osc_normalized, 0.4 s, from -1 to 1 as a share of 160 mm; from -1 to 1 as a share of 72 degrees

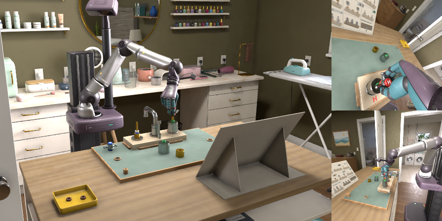R 488 304 158, -1 3 -100, 71 -70 -2, 16, tips 15 26 125, 24 57 126, 7 56 126, -10 43 56, -22 42 51. Base. Camera 2002 -533 674, -85 45 -28, 47 89 1

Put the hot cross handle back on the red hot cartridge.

[-0.001, -0.005, -0.062, 0.009, 0.000, -0.003, 0.98, 0.000, 0.000, 0.000, 0.000, 0.000, 0.000, 0.000, 0.000, 0.000, 0.000, 0.000, 0.000, 0.000, 0.000, 0.000, 0.000, 0.000, 0.000]
